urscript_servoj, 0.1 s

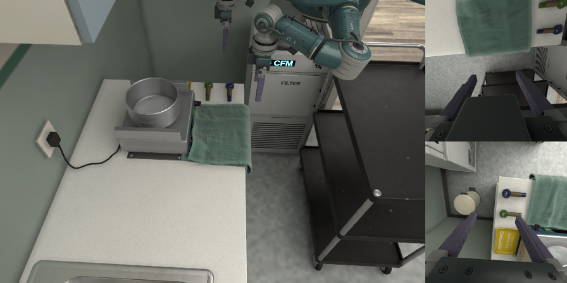R joints 82 -4 -80 70 -101 97 -107, 346 45 1117, 0 0 -100, 0 100 0, 80. L joints -16 85 26 124 92 -102 32, 237 346 1154, 0 0 -100, 0 -100 0, 80. Torso joints 732. Camera 338 1072 1796, 4 -62 -79, -100 -5 0
servoj([1.4367, -0.0675, -1.4043, 1.2202, -1.7580, 1.6877, -1.8757]) # right
rq_move(0) # right
servoj([-0.2713, 1.4788, 0.4613, 2.1610, 1.6018, -1.7769, 0.5600]) # left
rq_move(0) # left
set_torso([0.732])

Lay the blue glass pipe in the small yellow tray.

rq_move(29) # right
rq_move(22) # left
